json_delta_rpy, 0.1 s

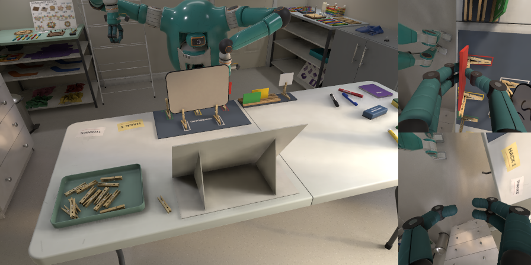R 361 -361 1073, 0 0 -100, 100 -2 0, 24, tips 0 -21 129, 12 20 131, -12 20 131. L 402 186 842, -14 -5 -99, 93 35 -14, 0, tips 0 7 145, 12 -8 147, -12 -9 147. Base. Camera 1697 224 1451, -82 -11 -57, -11 99 -3

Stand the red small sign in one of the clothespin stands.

{"left": {"grip": 0.02, "thumb": {"thumb_x": 0.0, "thumb_y": 1.6, "thumb_z": 0.2}, "index": {"index_x": 0.0, "index_y": -1.5, "index_z": 0.2}, "middle": {"middle_x": 0.0, "middle_y": -1.6, "middle_z": 0.2}}}
